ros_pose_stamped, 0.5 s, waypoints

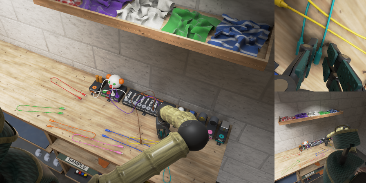R 753 -401 874, 1 -1 -100, -38 93 -1, 22. Camera -117 -545 2249, 63 22 -75, 33 -95 0
pose: {position: {x: 0.7528, y: -0.4014, z: 0.8740}, orientation: {x: -0.192, y: 0.981, z: -0.005, w: 0.002}}
gripper: {position: 0.0224}

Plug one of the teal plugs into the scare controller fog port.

pose: {position: {x: 0.7502, y: -0.4011, z: 0.8559}, orientation: {x: -0.193, y: 0.981, z: -0.004, w: 0.002}}
gripper: {position: 0.0001}
